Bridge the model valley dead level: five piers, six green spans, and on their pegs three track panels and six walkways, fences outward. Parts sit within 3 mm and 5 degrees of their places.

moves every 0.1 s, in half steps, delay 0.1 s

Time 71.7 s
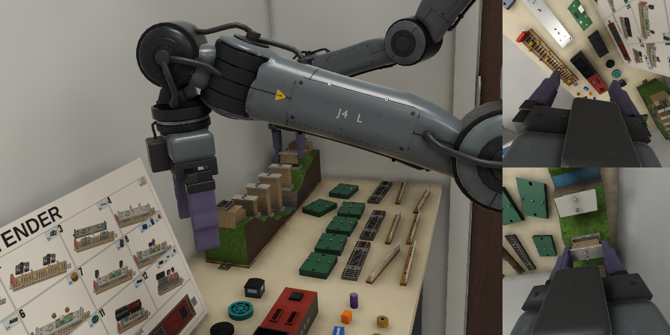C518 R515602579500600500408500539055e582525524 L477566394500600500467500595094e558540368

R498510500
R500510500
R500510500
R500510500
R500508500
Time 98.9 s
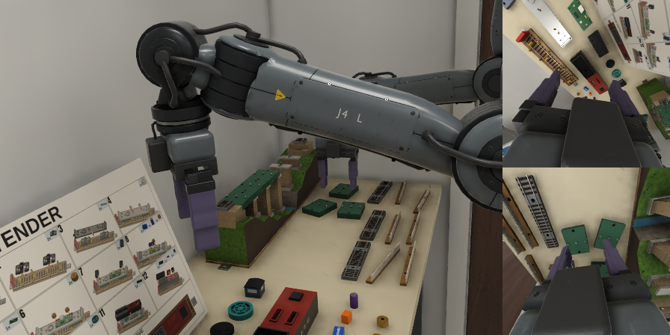C518 R544613539500600500407500536062e616544491 L477566394500600500467500595094e558540368

R526536504
R511526501
R502514500
hold
hold
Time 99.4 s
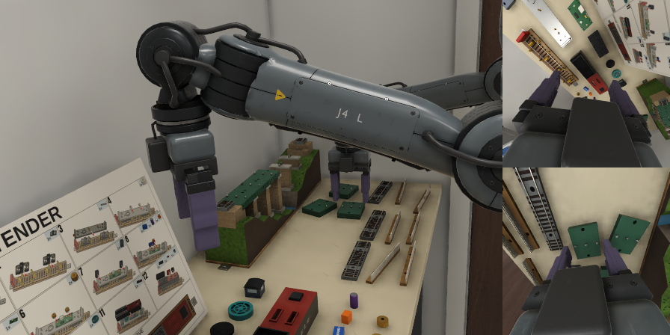C518 R549621540500600500407500536062e621544491 L477566394500600500467500595094e558540368

hold
R500502500
R500508498
R500516498
R500522500
R500524500500498500500
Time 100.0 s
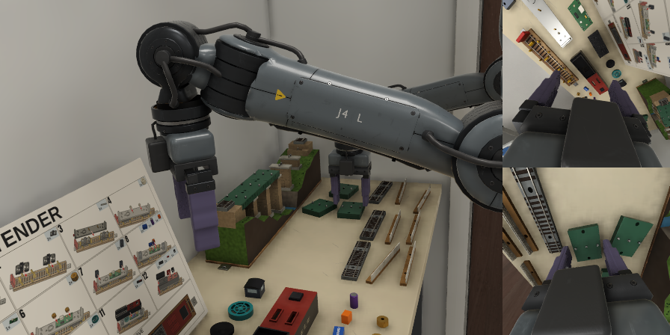C518 R549624539500600500407500536062e621544492 L477566394500600500467500595094e558540368

R500524500
R498518500
R498510500
R500504500
hold
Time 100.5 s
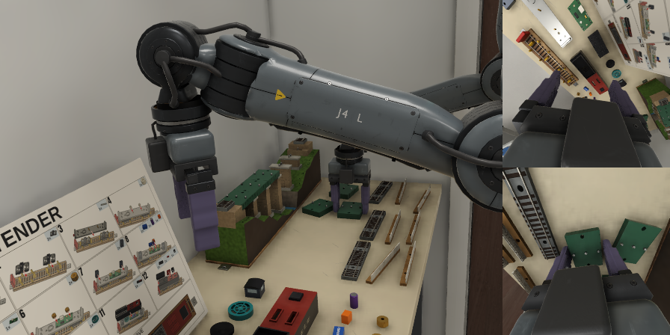C518 R549628539500600500406500535062e620544495 L477566394500600500467500595094e558540368

hold
R500500500500500500482
hold
hold
hold
R500498500
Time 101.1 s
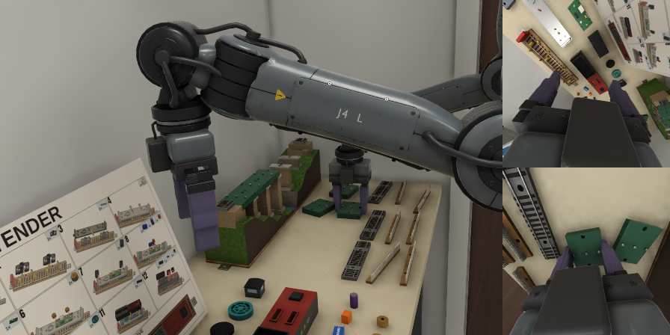C518 R549628539500600500406500535053e621544495 L477566394500600500467500595094e558540368

R500490500
R498480500
R492460502
R485444504
R462432512500502500500
